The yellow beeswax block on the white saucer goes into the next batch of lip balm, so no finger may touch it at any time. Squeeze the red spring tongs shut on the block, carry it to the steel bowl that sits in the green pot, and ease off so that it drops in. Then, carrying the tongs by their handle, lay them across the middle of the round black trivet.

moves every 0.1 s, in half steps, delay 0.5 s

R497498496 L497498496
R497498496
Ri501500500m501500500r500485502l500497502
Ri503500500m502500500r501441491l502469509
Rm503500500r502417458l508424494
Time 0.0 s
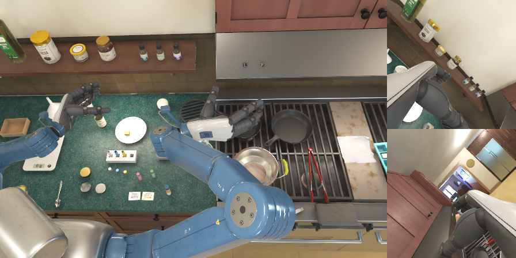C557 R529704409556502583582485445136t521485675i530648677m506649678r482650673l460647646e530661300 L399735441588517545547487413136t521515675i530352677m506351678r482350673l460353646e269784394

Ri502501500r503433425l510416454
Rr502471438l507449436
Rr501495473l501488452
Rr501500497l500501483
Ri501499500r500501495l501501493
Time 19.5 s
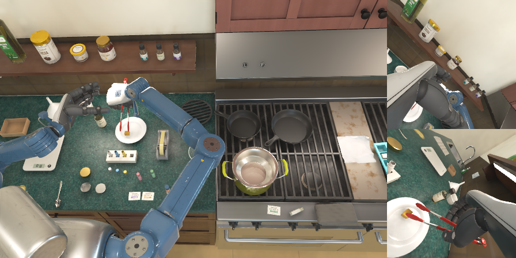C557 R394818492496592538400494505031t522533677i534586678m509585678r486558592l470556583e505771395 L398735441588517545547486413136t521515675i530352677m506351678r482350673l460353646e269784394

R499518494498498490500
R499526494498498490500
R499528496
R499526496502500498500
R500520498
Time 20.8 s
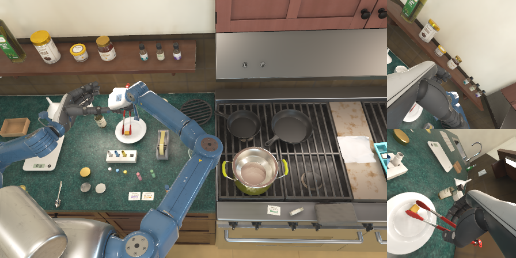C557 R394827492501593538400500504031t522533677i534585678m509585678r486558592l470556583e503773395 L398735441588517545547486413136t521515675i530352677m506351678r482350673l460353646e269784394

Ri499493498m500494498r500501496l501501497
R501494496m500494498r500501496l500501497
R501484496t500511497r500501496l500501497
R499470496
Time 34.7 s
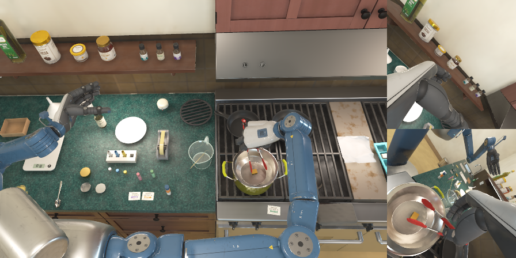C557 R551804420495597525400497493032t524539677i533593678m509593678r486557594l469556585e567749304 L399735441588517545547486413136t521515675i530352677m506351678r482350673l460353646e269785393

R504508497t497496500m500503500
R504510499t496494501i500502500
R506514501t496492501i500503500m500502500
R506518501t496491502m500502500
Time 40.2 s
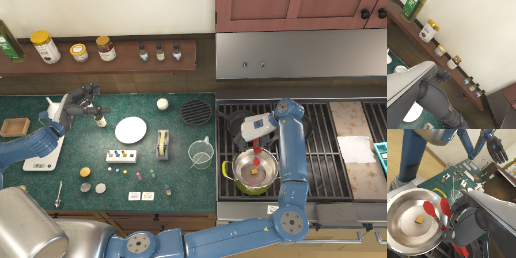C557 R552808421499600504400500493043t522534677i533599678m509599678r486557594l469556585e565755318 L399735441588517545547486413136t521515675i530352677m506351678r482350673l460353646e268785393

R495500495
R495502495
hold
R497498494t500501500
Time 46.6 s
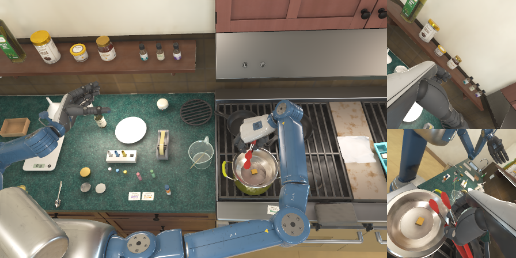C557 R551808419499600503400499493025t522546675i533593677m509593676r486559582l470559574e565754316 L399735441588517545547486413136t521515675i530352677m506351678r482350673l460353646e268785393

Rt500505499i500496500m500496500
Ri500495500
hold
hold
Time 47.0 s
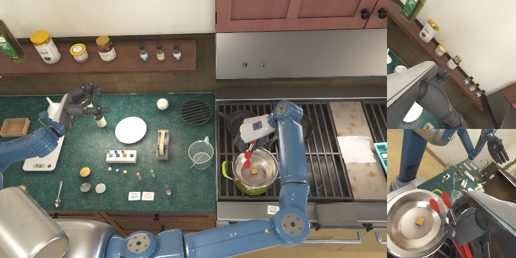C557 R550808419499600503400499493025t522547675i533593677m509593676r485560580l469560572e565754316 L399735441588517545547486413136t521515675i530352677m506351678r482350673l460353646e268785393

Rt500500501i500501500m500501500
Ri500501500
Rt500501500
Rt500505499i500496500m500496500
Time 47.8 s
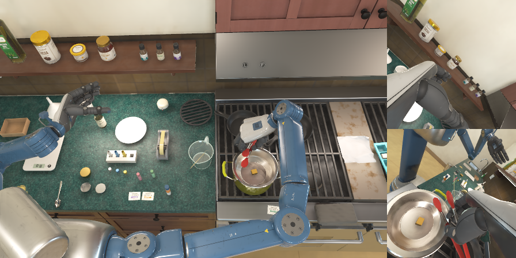C557 R550808419499600503400499493019t522549675i533590677m509590676r486561579l468560572e565754316 L399735441588517545547486413136t521515675i530352677m506351678r482350673l460353646e268785393

hold
R500498498t500503499
R502498498
R502498498t500505499i500496499m500496499
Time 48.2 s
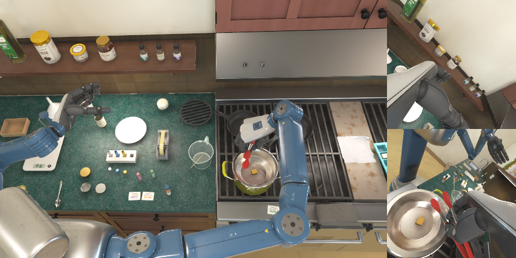C557 R551808419499600503400499493012t522553674i533586677m509586676r486561579l468560572e565754316 L399735441588517545547486413136t521515675i530352677m506351678r482350673l460353646e268785393

Rt500500501i500498500m500499500
R500498498t500496502i500500501m500501501r500500501l501500501
Ri500502501l501499501
Rt500499500i500499500m500499500r500500501l501499502
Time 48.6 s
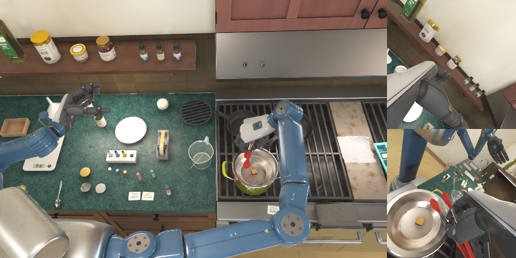C557 R551808419499600503400499493011t522554674i533586677m509586676r486561579l468560572e565754316 L399735441588517545547486413136t521515675i530352677m506351678r482350673l460353646e268785393

Rt500501500m500498500r500499502
Rt500503500i500498500m500498500
Rt500501500l501500501
Rt500501500m500499500
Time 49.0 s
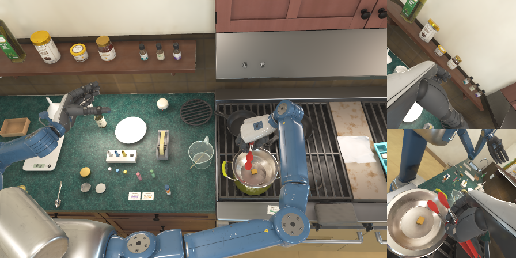C557 R551809419499600503400499493011t522553675i533585677m509585676r486561580l469560572e565754316 L399735441588517545547486413136t521515675i530352677m506351678r482350673l460353646e268785393

Rt500501500i500498500m500499500
hold
R500498498m500499500
Rt500502499i500498499m500498500r500500501
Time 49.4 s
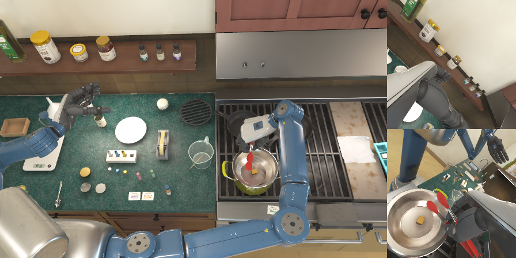C557 R551809419499600503400499493009t522553675i533584677m509584677r486560582l469559574e565754316 L399735441588517545547486413136t521515675i530352677m506351678r482350673l460353646e268785393

Rt500503499r499500500
R500498498m500498500r499501498l500500499
Ri500498500
Rr500501498l500501498
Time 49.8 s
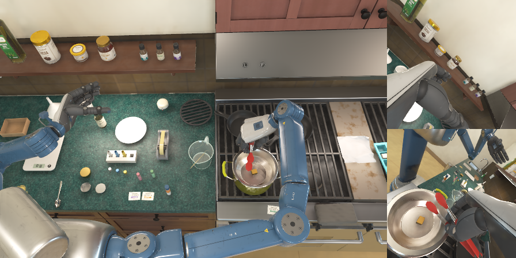C557 R551809419499600503400499493007t522554675i533583678m509583677r486560582l469559574e565754316 L399735441588517545547486413136t521515675i530352677m506351678r482350673l460353646e268785393

Rt500501500r500501498
Rt500503499i499497499m500498499
Rt500505499i499497499m500497499
Rt500507498i499496499m500496499
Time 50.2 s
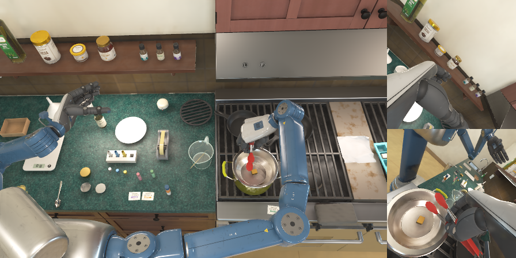C557 R552809419499600503400499493003t522557674i533582677m509580677r485560581l469559574e565754316 L399735441588517545547486413136t521515675i530352677m506351678r482350673l460353646e268785393

Rt501508497i499496499m500496498
Rt501509497m500495498
R498498498t501506498m499496498
Rt501501500i500501500m499498499r500499501l501499501
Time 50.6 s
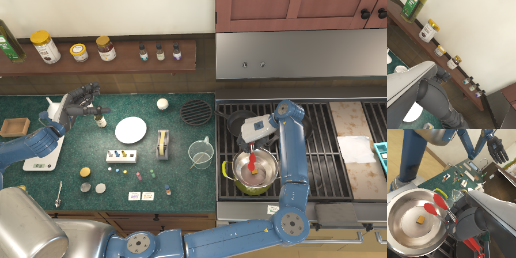C557 R552809419499600503400499493001t522558674i533580677m509580677r485561580l469560572e565754316 L399735441588517545547486413136t521515675i530352677m506351678r482350673l460353646e269785393

Rt500496501i501503500m500499499r500499503l501499503
Ri501502501r500498505l501498504
R497498496t500497501r500499504l501498504
Rl501499502
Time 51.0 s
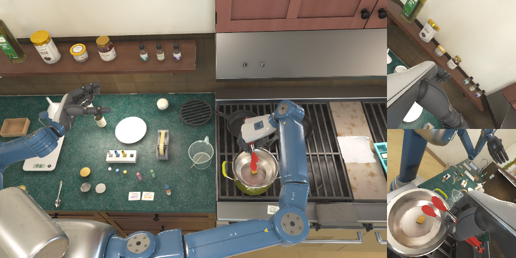C557 R552808419499600503400499493000t522560674i532577676m509580677r485561580l469560572e565754316 L399735441588517545547486413136t521515675i530352677m506351678r482350673l460353646e269785393

R499496496503500504500t500499500i500501500m500501500r500499503l501500502
R501498496505500507500t500495501i500502500m500502501r500498504l501498504
R501498496507500509500t500493502i500503501m500503502r500498507l501497505
R501500496507500509500t500493502m500503501r500499506
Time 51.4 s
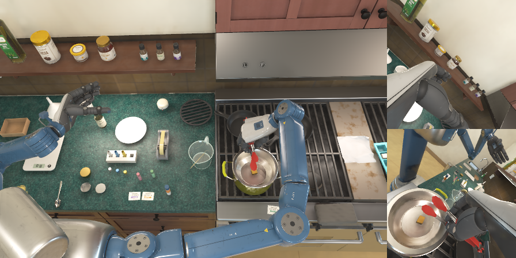C557 R552809419499600503400499493001t522557674i533580677m509580677r486559584l469558576e565754316 L399735441588517545547486413136t521515675i530352677m506351678r482350673l460353646e269785393

R501500496507500507500t500495501r500500503l500500502
R499500496505500505500t500496501r500500502l500501502
R499500496503500504500t500495501
hold
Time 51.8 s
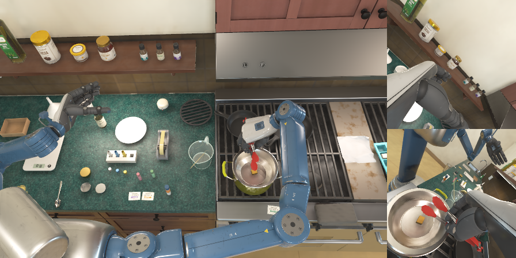C557 R552809419496600506400496493005t521555675i533581677m509581677r486558588l470555580e566754315 L399735441588517545547486413136t521515675i530352677m506351678r482350673l460353646e268785393

R498502498t500496501
Rm500499500
Rt500498501m500495500
hold
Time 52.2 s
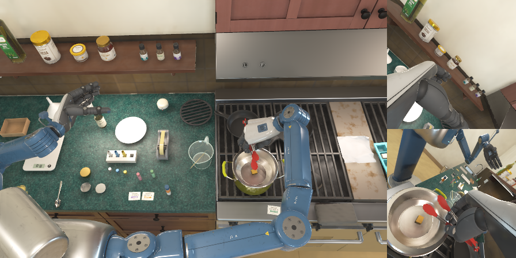C557 R552808419491599510401491493011t521551676i533583678m509584678r486557593l470555584e566754313 L399735441588517545547486413136t521515675i530352677m506351678r482350673l460353646e268785393

Rm500495500
Rm500495500
R498502498t500502499i500498499m500499499
Rt501506498i500496499m499497498r500501497l501501498
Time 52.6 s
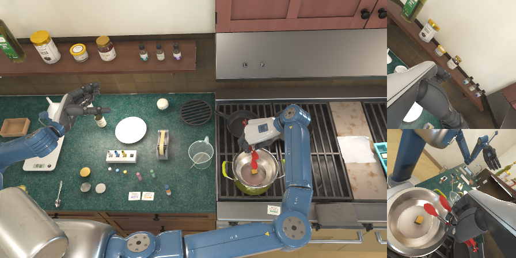C557 R552808419490599510401491493011t521550676i533583678m509583678r486557594l470555584e566754313 L399735441588517545547486413136t521515675i530352677m506351678r482350673l460353646e269785393

Rt501508498i500496499r500500496l501501497
Rt501505499r500500496l501501496
Rr500500496l500501497
Rt500503499m500496498l500501497
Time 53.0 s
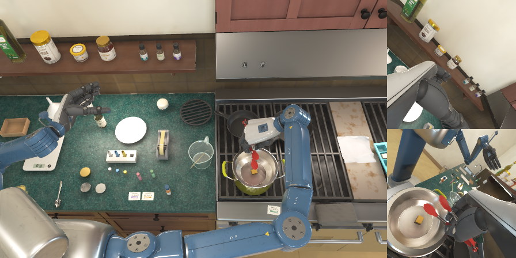C557 R552808419490599510401491493009t521551676i533583678m509578679r486557594l470555584e566754313 L399735441588517545547486413136t521515675i530352677m506351678r482350673l460353646e269785393

Rt500504499i499498499r500501497
Rt500504499r500501497l500500498
Rt501504499i499498499m500495498l500501498
Rt501505499i500498500r499501497
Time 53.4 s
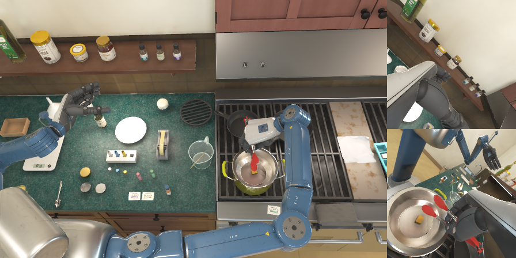C557 R552809419490599510401491493002t522556675i533579677m508579678r486557589l470556580e566754313 L399735441588517545547486413136t521515675i530352677m506351678r482350673l460353646e269785393

Rt501506498m500494497l501501498
Ri500498500r500501498
Rt501507498i500498499m499493497r500501498
Rt501508497i499498499m499493496r500502498l500500498
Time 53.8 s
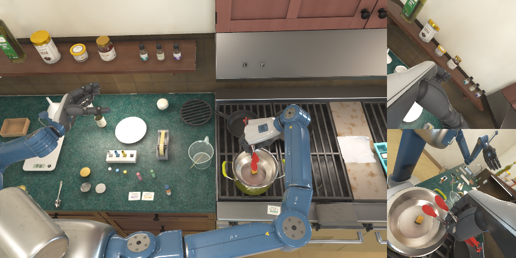C557 R552809419490599510401491493000t522558674i533578676m509578678r486558585l469557577e566754313 L399735441588517545547486413136t521515675i530352677m506351678r482350673l460353646e268785393

R497500494t501509497i499498499m499492496r500501497l500501498
R499498492t502510496r500501498
R498498490i500498499r500501498
R498498488l500500499
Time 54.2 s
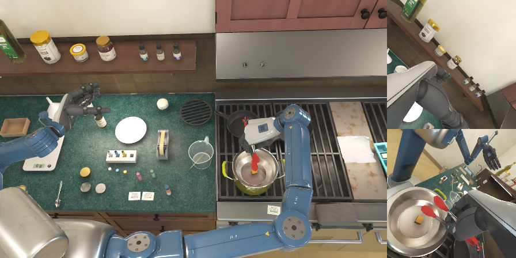C557 R552809419490599510401491493000t522558675i533576676m509578678r486559583l470558575e566754313 L399735441588517545547486413136t521515675i530352677m506351678r482350673l460353646e268785393

R498498486
R498498488
R498498490
R499498492
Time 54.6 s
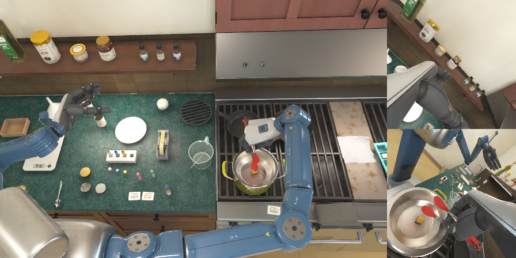C557 R552809418490599510401491493000t521558674i532575676m508578678r486561580l469559573e566753312 L399735442588517545547486413136t521515675i530352677m506351678r482350673l460353646e268785393

hold
hold
hold
hold
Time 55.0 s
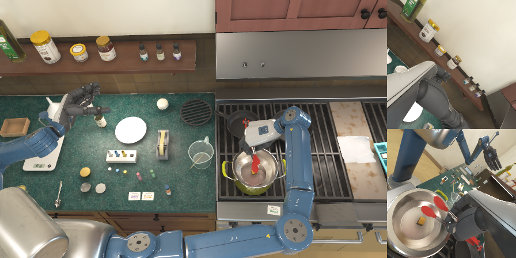C557 R552809416490599510401491493000t521558674i532575676m508578678r486561580l469559572e566753310 L399735441588517545547486413136t521515675i530352677m506351678r482350673l460353646e268785393

R497496496
R497496494m500492496
Rt502505498i500501500m500495497r500499502l501499502
Rt501498501i501505502m500501499r500497509l501498504
Rt500492502i501508502m500504500r500498507l501497510
Rt500491503m500505501r500498510l501498506
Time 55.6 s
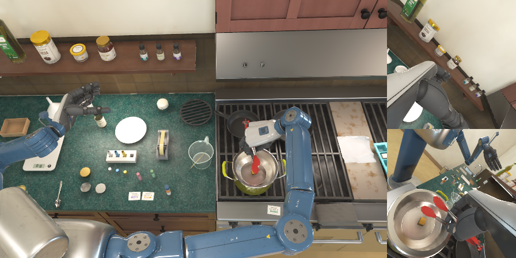C557 R552809416490599510401491493000t521558674i532575676m508578678r486561580l469559572e566752310 L399735441588517545547486413136t521515675i530352677m506351678r482350673l460353646e268785393

Rt500491502m500504501r500499507
Rt500497500r500499504l500500503
R498496498r500500502
R498494498t500501500
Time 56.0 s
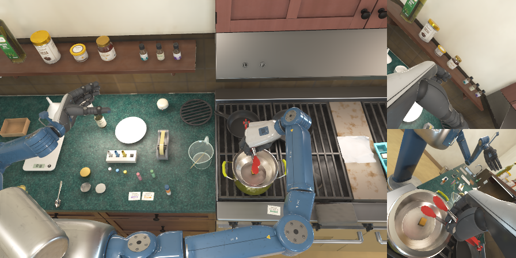C557 R552809416490599510401491493003t522556675i533580677m509580677r486558587l469557578e567752309 L399735441588517545547486413136t521515675i530352677m506351678r482350673l460353646e268785393

Rl501500502
R497494496t500503499m500498499r500500499l501500501
Rt500501500m501500500r499500500
hold
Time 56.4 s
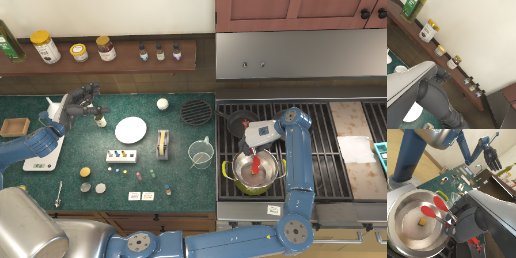C557 R552809416490599510401491493014t521549676i533583678m509584678r486557593l469556583e567752309 L399735441588517545547486413136t521515675i530352677m506351678r482350673l460353646e268785393

Rm500501500
hold
hold
hold
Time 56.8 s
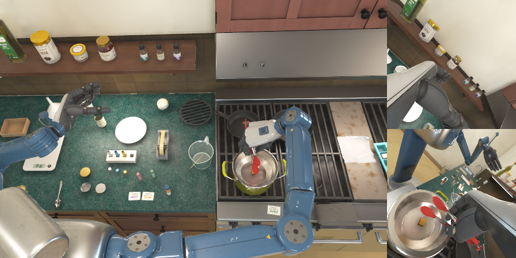C557 R552808416490599510401491493011t522551676i533583678m509583678r486557594l470556584e567752309 L399735441588517545547486413136t521515675i530352677m506351678r482350673l460353646e268785393

hold
hold
hold
hold
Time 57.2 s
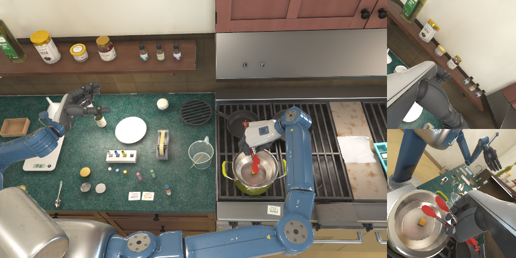C557 R552808416490599510401491493012t521550677i533583678m509584678r485557594l470556585e567752309 L399735441588517545547486413136t521515675i530352677m506351678r482350673l460353646e268785393

hold
hold
hold
hold
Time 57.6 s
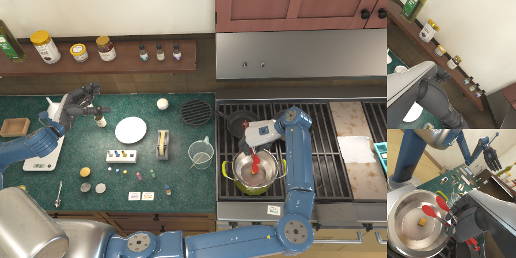C557 R552808416490599510401491493012t521550677i533583678m509584678r485557594l470556585e567752309 L399735441588517545547486413136t521515675i530352677m506351678r482350673l460353646e268785393

R496496501t500496500i500504500m500504500
R496494501498500498500t500492500i500507500m500507500
R496492503496500499500t500490500i500510500m500510500
R497492505496500499500t500491500i500509500m500509500
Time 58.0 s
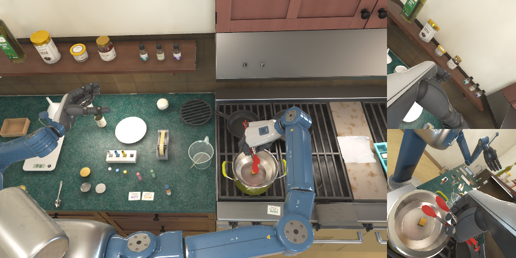C557 R552808416490599510401491493012t521550677i533583678m509584678r485557594l470556585e567752309 L399735441588517545547486413136t521515675i530352677m506351678r482350673l460353646e268785393

R497490507493500497500
R497488509491498495500
R494486513489498496500
R494486515487500496500
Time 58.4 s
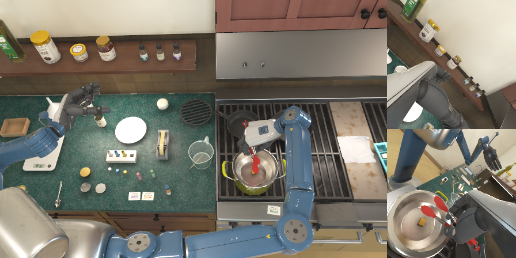C557 R552808416491599509401491493027t521542677i533590678m509591678r485557594l470556585e566753311 L399735441588517545547486413136t521515675i530352677m506351678r482350673l460353646e268785393

R495482517487500496500
R495482517485498494500
R495482517485498494500
R492484515487498494500
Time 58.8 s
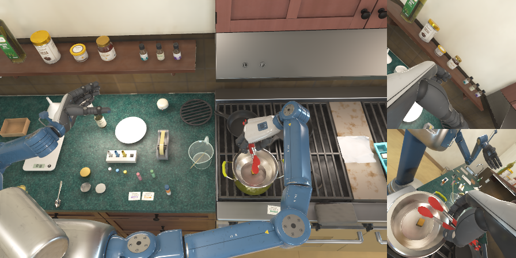C557 R552806418493600503401493492037t521537677i533596678m509596678r485557594l470556585e565755317 L399735441588517545547486413136t521515675i530352677m506351678r482350673l460353646e268785393

R494486511491500493500
R495490507493500495500
hold
hold
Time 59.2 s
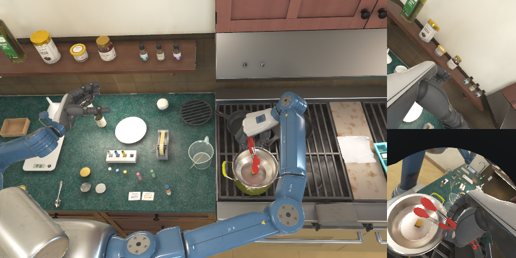C557 R552803422495600492400495492038t521537677i533596678m509596678r485557594l470556585e562757328 L399735441588517545547486413136t521515675i530352677m506351678r482350673l460353646e269785393

hold
Rt500504500i500498500m500497500
Rt500506500i500497500m500495500
R496498499i500497500
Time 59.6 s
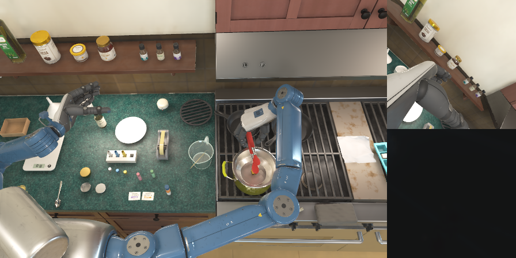C557 R552801424498599487400497492038t521537677i533596678m509596678r485557594l470556585e560757333 L399735441588517545547486413136t521515675i530352677m506351678r482350673l460353646e269785393

Rt500504500i500497500m500495500
Rt500504500i500497500m500495500
Rt500504500i500497500m500495500
Rt500504500i500497500m500495500
Rt500504500i500496500m500495500
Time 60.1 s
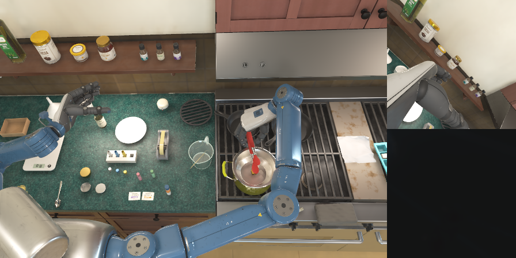C557 R552801424498599487400497492029t521542677i533593678m509592678r485557594l470556585e560757333 L399735441588517545547486413136t521515675i530352677m506351678r482350673l460353646e268785393

Rt500504500m500495500
Rt500499500i500496501m500501500
Ri500496500
Ri500495500m500501500
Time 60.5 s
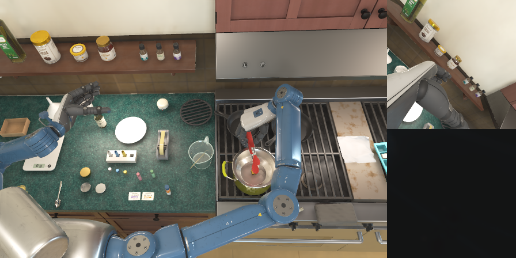C557 R552801424498599487400497492020t521547677i533589678m509586678r485557594l470556585e560757333 L399735441588517545547486413136t521515675i530352677m506351678r482350673l460353646e269785393

Ri500494500
Rt500505499i500499500m500498500
Rt501511497i499498498m500496498r500501497l500500498
Rt501517495i499495497m500494497r500500496l501500496
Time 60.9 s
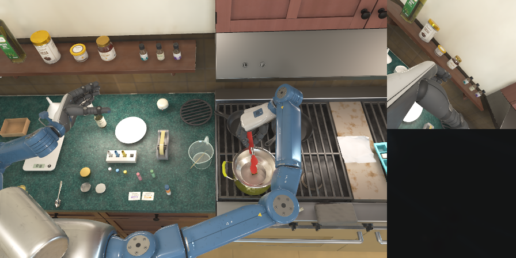C557 R552801424498599487400497492017t521546677i533585678m509585678r485557594l470556585e560757333 L399735441588517545547486413136t521515675i530352677m506351678r482350673l460353646e269785393

Rm499493497r500500496l501501496
Ri499492498r500500496l501501496
Rr500501496l501501496
Rr500501496
